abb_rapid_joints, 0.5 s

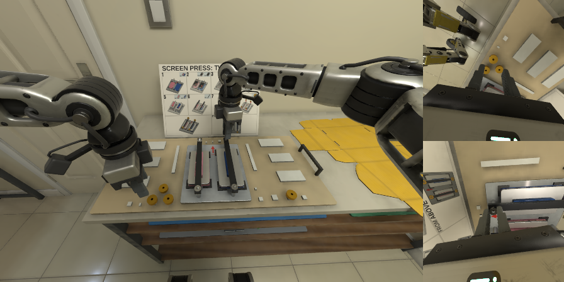R joints 97 17 -98 72 -82 86 -47, 524 -70 910, 0 0 -100, -98 -18 0, 16. L joints 115 49 -109 132 -78 79 10, 315 158 929, 0 -1 -100, 94 35 0, 38. Torso joints 350. Base. Camera 124 -3 1231, 75 -2 -66, -3 -100 0
T_ROB_R: MoveAbsJ [96.6,17.1,-97.9,71.7,-82.1,86.2,-46.7], vmax, fine, tool0;
T_ROB_R: g_MoveTo 16.2;
T_ROB_L: MoveAbsJ [115.1,49.1,-109.4,132.1,-77.7,79.0,9.6], vmax, fine, tool0;
T_ROB_L: g_MoveTo 38.2;
Set_torso [350.5];
Set_base [0.0,0.0,0.0];

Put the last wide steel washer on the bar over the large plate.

T_ROB_R: MoveAbsJ [96.0,17.0,-98.1,71.3,-82.4,85.8,-46.9], vmax, fine, tool0;
T_ROB_R: g_MoveTo 13.2;
Set_base [-0.1,0.0,0.0];
